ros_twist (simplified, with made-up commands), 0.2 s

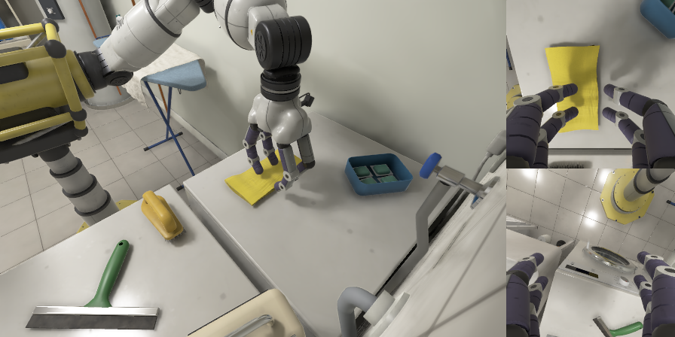R 568 -163 964, 0 0 -100, -48 88 0, 202, tips 30 -117 235, 29 116 235, -29 116 235, -29 -116 235. L 790 606 901, 0 0 -100, 99 11 0, 56, tips 29 41 234, 29 -41 235, -29 -41 234, -29 41 234. Camera 1188 292 1396, -62 37 -69, 54 84 -4

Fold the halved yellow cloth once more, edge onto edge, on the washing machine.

right_twist: {linear: {x: 0.000, y: 0.000, z: 0.000}, angular: {x: 0.00, y: 0.00, z: 0.00}}
right_gripper: {position: 0.202}
right_thumb: {thumb_x: 0.000, thumb_y: 0.000, thumb_z: 0.000}
right_index: {index_x: 0.000, index_y: 0.000, index_z: 0.000}
right_middle: {middle_x: 0.000, middle_y: 0.000, middle_z: 0.000}
right_ring: {ring_x: 0.000, ring_y: 0.000, ring_z: 0.000}
left_twist: {linear: {x: 0.005, y: 0.005, z: 0.078}, angular: {x: -0.01, y: 0.01, z: -0.04}}
left_gripper: {position: 0.057}
left_thumb: {thumb_x: 0.000, thumb_y: 0.000, thumb_z: 0.000}
left_index: {index_x: 0.000, index_y: 0.000, index_z: 0.000}
left_middle: {middle_x: 0.000, middle_y: 0.000, middle_z: 0.000}
left_ring: {ring_x: 0.000, ring_y: 0.000, ring_z: 0.000}
